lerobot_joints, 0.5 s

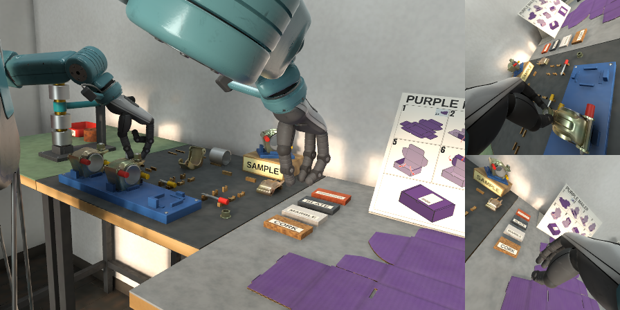R joints 55 50 -69 103 34 -64 58, 520 -242 147, 0 0 -100, 100 0 0, 17, tips 15 31 124, 21 62 126, 4 63 125. L joints 21 42 -46 119 18 -69 42, 415 180 95, 0 1 -100, -97 24 1, 3, tips 16 -34 124, 16 -60 125, 6 -44 71. Torso joints 399. Base. Camera 76 -669 335, 57 78 -25, 82 -57 6
{"right_j1.pos": 55.1, "right_j2.pos": 49.6, "right_j3.pos": -68.9, "right_j4.pos": 103.4, "right_j5.pos": 33.5, "right_j6.pos": -64.1, "right_j7.pos": 58.0, "right_grip.pos": 17, "right_thumb_x.pos": 15.0, "right_thumb_y.pos": 31.3, "right_thumb_z.pos": 124.0, "right_index_x.pos": 21.2, "right_index_y.pos": 62.4, "right_index_z.pos": 125.6, "right_middle_x.pos": 3.9, "right_middle_y.pos": 63.2, "right_middle_z.pos": 125.5, "left_j1.pos": 21.5, "left_j2.pos": 42.3, "left_j3.pos": -46.3, "left_j4.pos": 118.6, "left_j5.pos": 17.7, "left_j6.pos": -68.8, "left_j7.pos": 42.3, "left_grip.pos": 3, "left_thumb_x.pos": 15.8, "left_thumb_y.pos": -33.7, "left_thumb_z.pos": 124.2, "left_index_x.pos": 16.1, "left_index_y.pos": -60.1, "left_index_z.pos": 125.4, "left_middle_x.pos": 6.2, "left_middle_y.pos": -43.8, "left_middle_z.pos": 70.9, "t1.pos": 399.0, "forward.pos": 0.0, "left.pos": 0.0, "turn_left.pos": 0.0}

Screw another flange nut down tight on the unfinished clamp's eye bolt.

{"right_j1.pos": 55.0, "right_j2.pos": 49.5, "right_j3.pos": -69.0, "right_j4.pos": 103.3, "right_j5.pos": 33.4, "right_j6.pos": -64.1, "right_j7.pos": 58.0, "right_grip.pos": 18, "right_thumb_x.pos": 15.1, "right_thumb_y.pos": 31.0, "right_thumb_z.pos": 124.0, "right_index_x.pos": 21.1, "right_index_y.pos": 62.7, "right_index_z.pos": 125.5, "right_middle_x.pos": 3.9, "right_middle_y.pos": 63.8, "right_middle_z.pos": 125.4, "left_j1.pos": 48.2, "left_j2.pos": 52.7, "left_j3.pos": -70.5, "left_j4.pos": 101.3, "left_j5.pos": 79.9, "left_j6.pos": -45.0, "left_j7.pos": -32.7, "left_grip.pos": 0, "left_thumb_x.pos": 16.6, "left_thumb_y.pos": -48.5, "left_thumb_z.pos": 118.8, "left_index_x.pos": 18.5, "left_index_y.pos": -43.1, "left_index_z.pos": 119.7, "left_middle_x.pos": 6.3, "left_middle_y.pos": -43.9, "left_middle_z.pos": 66.0, "t1.pos": 399.9, "forward.pos": 0.1, "left.pos": 0.0, "turn_left.pos": 0.0}
